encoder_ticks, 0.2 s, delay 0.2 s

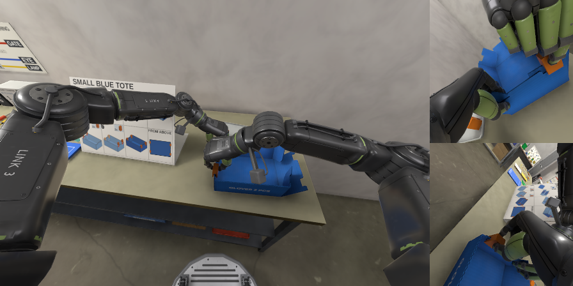R joints 76 38 -75 123 75 -60 -3, 389 -3 113, 19 5 -98, 11 99 7, 4, tips 17 33 124, 16 59 125, 7 45 63, -10 43 56, -22 41 51. L joints 100 18 -120 73 -21 47 101, 505 -23 75, -4 -16 -99, 15 97 -17, 0, tips 16 -29 124, 20 -45 123, 3 -45 124, -12 -45 121, -27 -48 109. Torso joints 370. Base. Head 0 46. Camera 104 0 520, 70 0 -72, 0 -100 0
2907,2483,1195,3442,2902,1368,2010,4,17,33,124,16,59,125,7,45,63,-10,43,56,-22,41,51,3188,2255,687,2875,1805,2585,3200,0,16,-29,124,20,-45,123,3,-45,124,-12,-45,121,-27,-48,109,370,0,0,2048,2048,2569

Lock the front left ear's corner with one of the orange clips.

2907,2472,1187,3409,2928,1370,1938,0,20,64,110,22,29,109,6,45,63,-10,43,55,-21,41,51,3187,2256,687,2875,1805,2585,3199,0,18,-58,114,19,-25,111,5,-38,120,-12,-44,120,-27,-48,108,370,0,0,2048,2048,2569
